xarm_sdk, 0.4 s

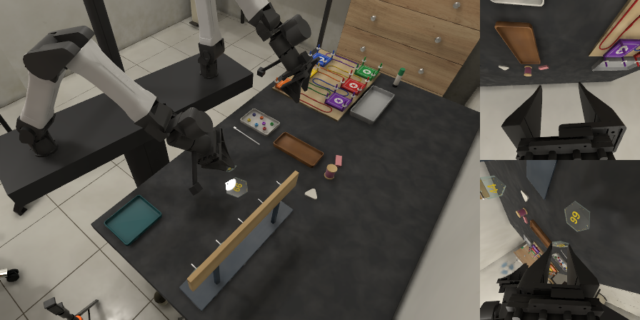R 449 72 848, 23 71 -67, -64 -41 -65, 29. L 402 419 911, 67 25 -70, -34 94 0, 69. Camera 891 -282 1547, -48 43 -76, 65 76 2
right.set_servo_cartesian([449.4, 71.9, 847.7, -135.5, 21.0, -37.7])
right.set_gripper_position(327)
left.set_servo_cartesian([402.4, 419.2, 911.0, -179.9, 45.5, -159.8])
left.set_gripper_position(780)

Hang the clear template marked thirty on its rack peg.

right.set_servo_cartesian([494.7, 21.8, 862.0, -122.8, 10.9, -36.2])
right.set_gripper_position(214)
left.set_servo_cartesian([402.1, 419.1, 910.8, -179.9, 45.5, -159.8])
